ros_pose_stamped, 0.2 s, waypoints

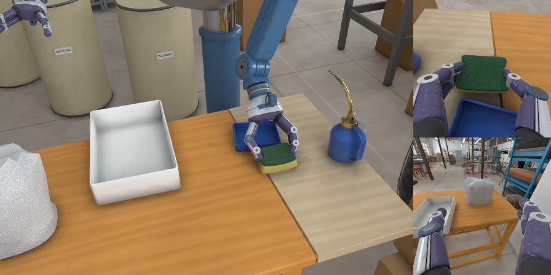R 630 -234 1124, 84 51 -18, 53 -84 9, 126, tips 0 -75 146, 12 74 147, -12 74 147. L 548 485 890, 58 53 -62, 67 -74 0, 67, tips 0 44 145, 12 -39 147, -12 -42 147. Camera 1258 711 1537, -67 -40 -63, -48 88 -5
right_pose: {position: {x: 0.6297, y: -0.2343, z: 1.1244}, orientation: {x: -0.730, y: -0.240, z: -0.624, w: 0.144}}
right_gripper: {position: 0.1261}
right_thumb: {thumb_x: 0.0000, thumb_y: -0.0749, thumb_z: 0.1456}
right_index: {index_x: 0.0115, index_y: 0.0737, index_z: 0.1467}
right_middle: {middle_x: -0.0115, middle_y: 0.0737, middle_z: 0.1467}
left_pose: {position: {x: 0.5485, y: 0.4851, z: 0.8900}, orientation: {x: -0.838, y: -0.325, z: -0.409, w: 0.159}}
left_gripper: {position: 0.0672}
left_thumb: {thumb_x: 0.0000, thumb_y: 0.0437, thumb_z: 0.1454}
left_index: {index_x: 0.0115, index_y: -0.0388, index_z: 0.1469}
left_middle: {middle_x: -0.0115, middle_y: -0.0424, middle_z: 0.1469}

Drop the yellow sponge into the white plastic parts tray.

right_pose: {position: {x: 0.6293, y: -0.2333, z: 1.1244}, orientation: {x: -0.729, y: -0.240, z: -0.624, w: 0.144}}
right_index: {index_x: 0.0115, index_y: 0.0736, index_z: 0.1468}
right_middle: {middle_x: -0.0115, middle_y: 0.0736, middle_z: 0.1468}
left_pose: {position: {x: 0.5592, y: 0.4742, z: 0.9115}, orientation: {x: -0.839, y: -0.322, z: -0.409, w: 0.157}}
left_gripper: {position: 0.0520}
left_thumb: {thumb_x: 0.0000, thumb_y: 0.0391, thumb_z: 0.1452}
left_index: {index_x: 0.0115, index_y: -0.0358, index_z: 0.1469}
left_middle: {middle_x: -0.0115, middle_y: -0.0371, middle_z: 0.1468}
